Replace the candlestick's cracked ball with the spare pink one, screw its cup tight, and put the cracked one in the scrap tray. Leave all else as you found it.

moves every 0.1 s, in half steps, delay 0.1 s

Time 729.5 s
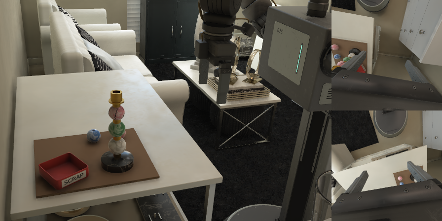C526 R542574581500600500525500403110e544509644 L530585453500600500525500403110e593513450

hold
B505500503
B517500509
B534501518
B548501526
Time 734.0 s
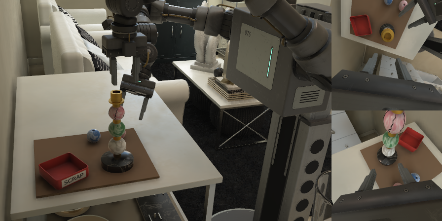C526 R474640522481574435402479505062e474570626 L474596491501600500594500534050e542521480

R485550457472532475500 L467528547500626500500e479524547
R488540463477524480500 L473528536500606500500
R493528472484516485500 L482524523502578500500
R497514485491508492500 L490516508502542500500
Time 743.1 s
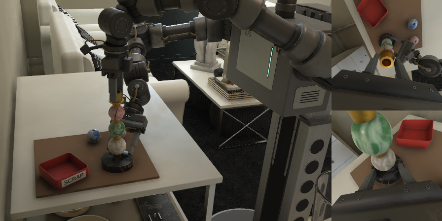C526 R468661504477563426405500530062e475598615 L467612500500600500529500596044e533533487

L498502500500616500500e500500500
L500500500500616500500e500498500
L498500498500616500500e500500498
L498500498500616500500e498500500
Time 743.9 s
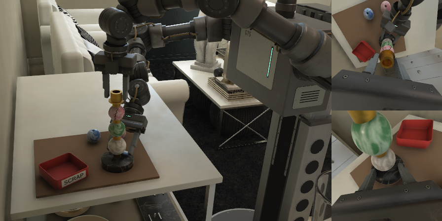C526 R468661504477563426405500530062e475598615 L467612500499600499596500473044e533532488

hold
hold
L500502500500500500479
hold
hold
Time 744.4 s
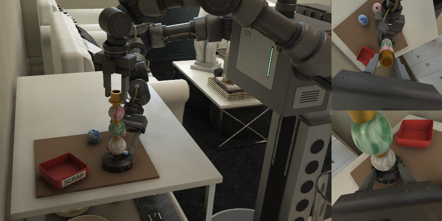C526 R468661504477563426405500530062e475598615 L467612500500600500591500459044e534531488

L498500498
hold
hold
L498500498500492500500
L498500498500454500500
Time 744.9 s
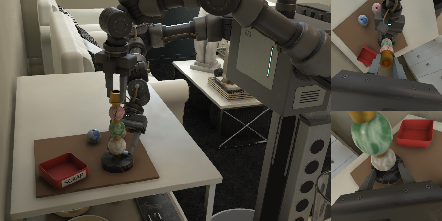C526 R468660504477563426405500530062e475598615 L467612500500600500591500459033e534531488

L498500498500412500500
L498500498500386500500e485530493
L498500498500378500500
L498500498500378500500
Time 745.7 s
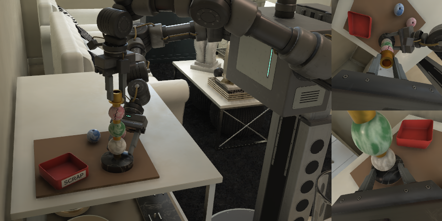C526 R468660504477563426405500530062e475598615 L467612500501600500564500577033e530539487

L500500500500376500500e500500500
L500500500500378500500e500500500
L500500500500378500500e500498498
L500500500500378500500e500498500
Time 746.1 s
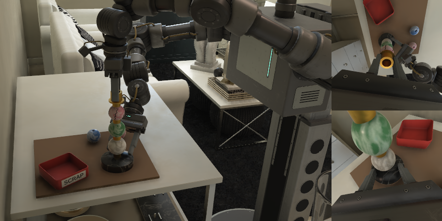C526 R468661504477563426405500530062e475598615 L467612500501600500488500599033e530538487

L500500500500378500500e500498500
L500500500500378500500e500500500
L500500500500378500500e500498500
L500500500500378500500e500496498
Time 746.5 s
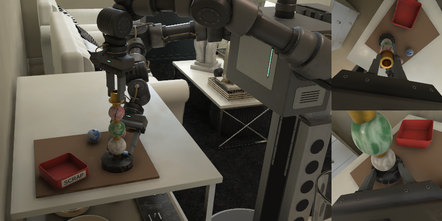C526 R468661504477563426405500530062e475598615 L467612500500600501420500560033e530538486

L500500502500380500500e497498504
L500500502500378500500e498500502
L500500502500378498500e500500502
L498500500500378498500e502498502
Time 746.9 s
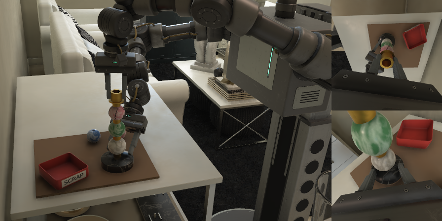C526 R468660504477563426405500530062e475598615 L467612500500600500402500482033e530538486

L500500502500378500500e499498504
L498500502500376500500e499502504
L498500500500378500500e500500502
L498500500500378500500e502498502
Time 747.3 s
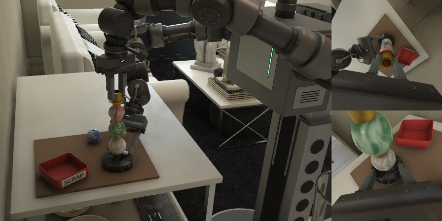C526 R468660504477563426405500530062e475598615 L468612500499600500445500416033e530538486

L498500500500384500500
L498500500500422500500
hold
hold
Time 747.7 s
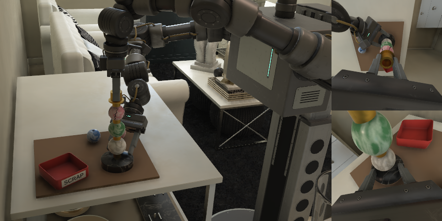C526 R468660504477563426405500530062e475598615 L468612500499600500514500401033e530539486

hold
L498500500500504500512
L498500500500514500500
L498500500500550500500
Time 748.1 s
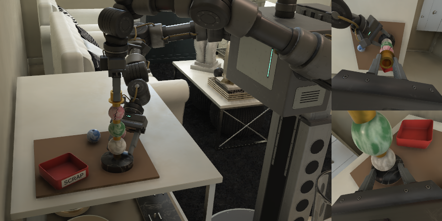C526 R468660504477563426405500530062e475598615 L467612500499600500516500401038e530539486

L498502500500590500500
L498502500500616500500e514472501
L498500498500622500500
L500500498500620498500
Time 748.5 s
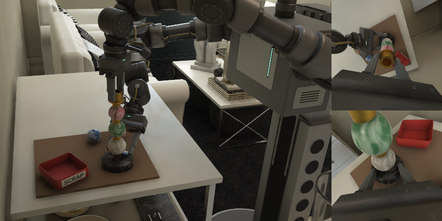C526 R468660504477563426405500530062e475598615 L467612501499600500458500409045e531536486

L500500498500622498500e506490503
L500502500500622500500e500498500
L498502500502620500500e498502498
L498502500500622500500e500502500
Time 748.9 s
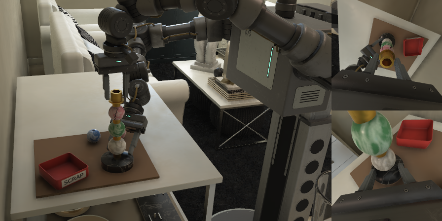C526 R468660504477563426405500530062e475598615 L467612501500600500405500468045e533533487

L498500498500622500500e502500502
L500500500500620500500e500500502
L500500498500622500500e500500500
L500502500500622500500e500500502
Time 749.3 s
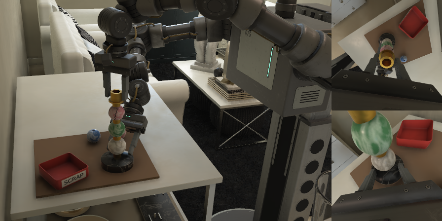C526 R468660504477563426405500530062e475598615 L467612500500600500411500546045e533533487

L498502498500622500500e500500502
L498500500500622500500e500502502
L498500498500622500500
L500502500500622500500e502500500
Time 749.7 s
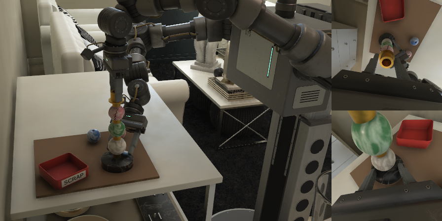C526 R468660504477563426405500530062e475598615 L467612501500600500473500596045e532533487

L500500498500622500500e500500500
L498502500502622500500e496504497
L498500498500622500500e500498500
L498502498500622500500e500498500
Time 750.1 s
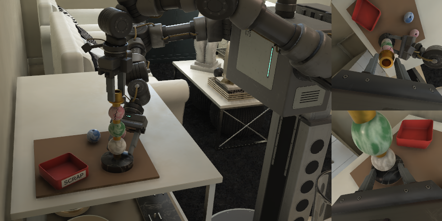C526 R468660504477563426405500530062e475598615 L467612500500600500551500586045e533533488

L500500498500622500500e500500500
L498500500500622500500e498502498
L498502500500622500500e498502498
L498502500500622500500e500498500
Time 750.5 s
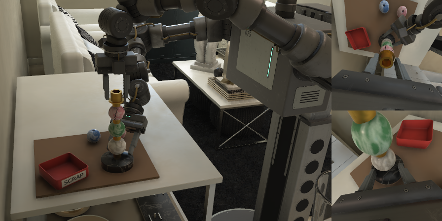C526 R468660504477563426405500530062e475598615 L467612500500600499597500523045e533533487

L500502500500616500500
L500500500500576500500
L500500498
L498500498500506498500
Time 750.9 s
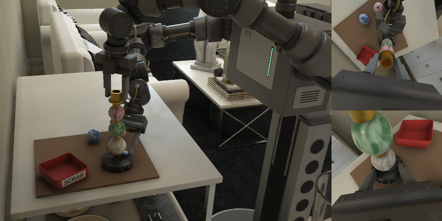C526 R468660504477563426405500530062e475598615 L467612500499600499592500460045e534532487

hold
hold
hold
L500502500500500500479
hold
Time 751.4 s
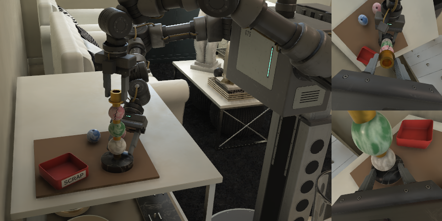C526 R468660504477563426405500530062e475598615 L467612500500600500591500459045e533532488

hold
hold
L498500500500474500500
L498500500500432500500
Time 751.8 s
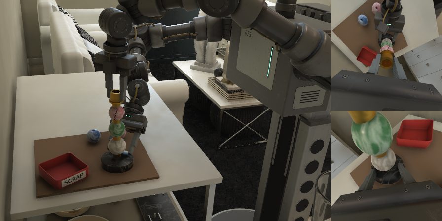C526 R468660504477563426405500530062e475598615 L467612500500600499591500459033e533532488

L498500500500396500500
L498500500500380500500
L498500500500378500500
L500500500500378500500
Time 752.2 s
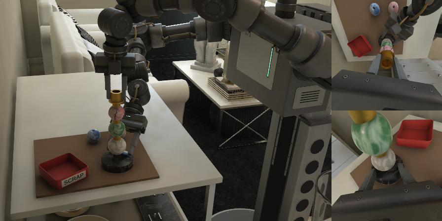C526 R468660504477563426405500530062e475598615 L467612500500600499599500516033e532535487

L500500500500378500500e494514497
L500500500500376500500e498504498
L500500500500376500500e500500500
L500500500500378500500e500500498
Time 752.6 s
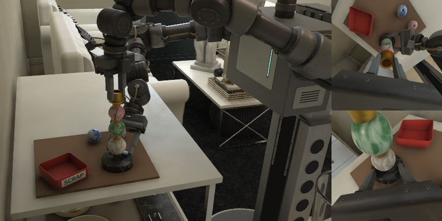C526 R468661504477563426405500530062e475598615 L467612500501600500556500583033e530538487

L500500500500378500500e500500498
L500500500500378500500e500498498
L500500500500378500500e500498500
L500500500500378500500e500498500
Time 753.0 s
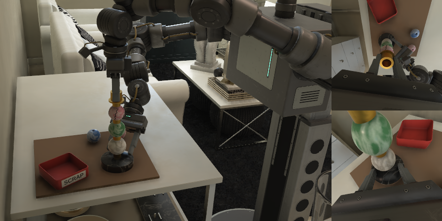C526 R468661504477563426405500530062e475598615 L467612500500600500478500598033e530538487

L500500500500378500500e500500500
L500500500500378500500e498500500
L500500502500378500500e500498500
L500500502500378500500e500498500
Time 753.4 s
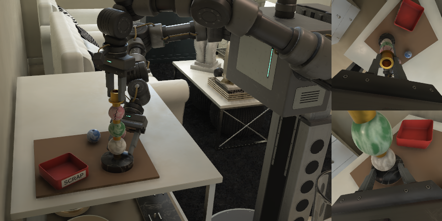C526 R468661504477563426405500530062e475598615 L467612500500600500414500551033e530538486

L500500502500378500500e500498502
L500500502500376498500e502498500
L498500500500378500500e500498500
L498500500500376500500e500500500
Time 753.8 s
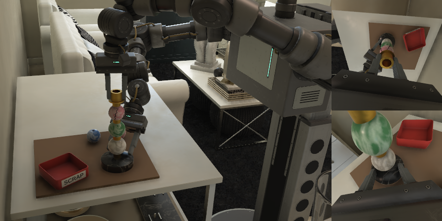C526 R468661504477563426405500530062e475598615 L467612500500600500404500473033e530538486

L498500500500378500500e502500498
L498500500500378500500e500502500
L500500500500376500500e500502500
L498500500500376500500e500502500
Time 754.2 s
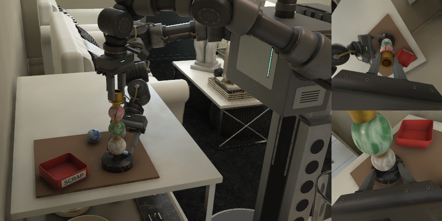C526 R468661504477563426405500530062e475598615 L467612500500600500453500412033e530538486

L498500500500402500500
L498500500500446500500e502498500
hold
hold
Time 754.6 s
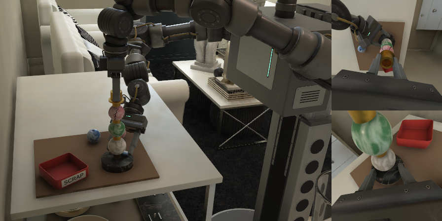C526 R468660504477563426405500530062e475598615 L467612500500600500516500401033e530538486

hold
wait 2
L498500500500504500512
L498498500500514500500
L498498500500550500500
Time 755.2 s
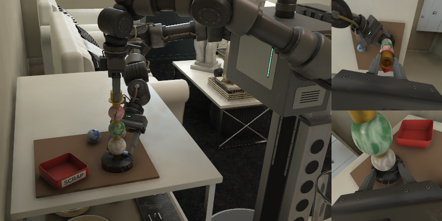C526 R468660504477563426405500530062e475598615 L467612500500600500517500401033e530538486

L500500500500590500500
L500502500500616500500
L500502498500622500500
L500500498500622500500e508486501
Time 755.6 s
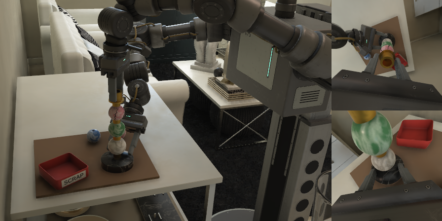C526 R468660504477563426405500530062e475598615 L467612501500600500467500405045e532535487

L500500500500622500500e502496500
L498500500500622500500
L498502500500620500500e500500502
L500500498500620500500e498502502
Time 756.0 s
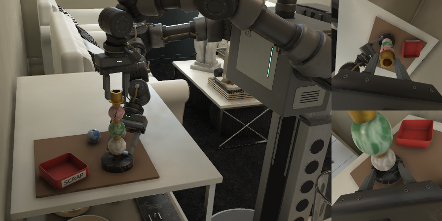C526 R468660504477563426405500530062e475598615 L467612501500600500409500459045e533533487

L500502500500622498500e498506500
L498500498500622500500e500498502
L498502500500624500500e500500502
L498500498500622500500e500500500
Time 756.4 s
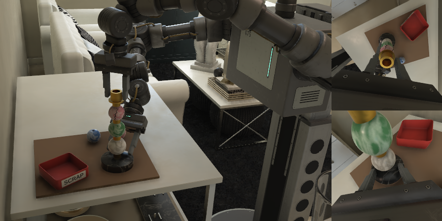C526 R468660504477563426405500530062e475598615 L467612500500600500407500537045e533533487

L498500500500620500500e500500502
L500500500500620500500e500500502
L500502500500622500500
L498500498500624500500e500500502
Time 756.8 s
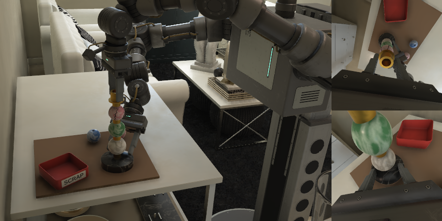C526 R468660504477563426405500530062e475598615 L467612501500600500462500593045e533533487

L498500498500620500500e500500500
L498502500500620500500e498504500
L500502498500622500500e498500500
L500500498500622500500e498502500
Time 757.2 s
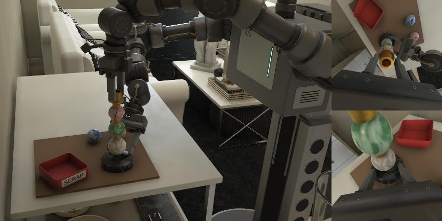C526 R468660504477563426405500530062e475598615 L467612500500600500542500591045e533533488

L500500498500622498500e500500498
L498500500500620500500e500500500
L498500500500622500500e500498500
L498502500500622500500
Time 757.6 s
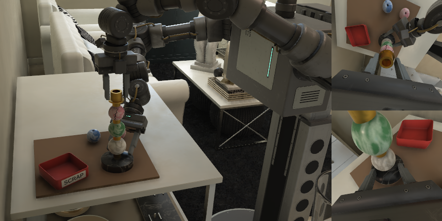C526 R468661504477563426405500530062e475598615 L467612500500600499595500532045e533533488

L498500498500616500500
L500500498500576500500
L500500500500534500500
hold
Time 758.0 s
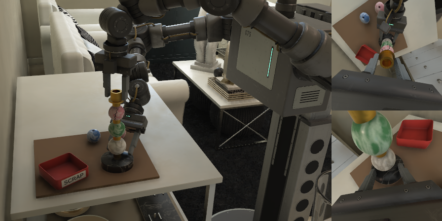C526 R468660504477563426405500530062e475598615 L467612500499600499592500462045e534530488

L498502500
hold
L498500498500500500479
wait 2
L500502500
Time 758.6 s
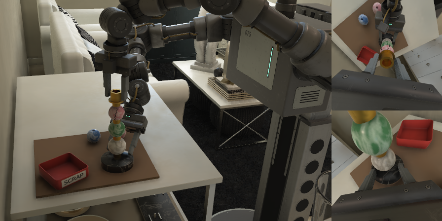C526 R468660504477563426405500530062e475598615 L467612500499600499591500459045e534530488

hold
hold
hold
hold
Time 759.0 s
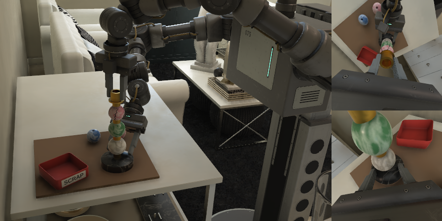C526 R468660504477563426405500530062e475598615 L467612500499600499591500459033e534530488

L498500500500476500500
L498500500500432500500
L498500500500396500500
L498500500502378500500
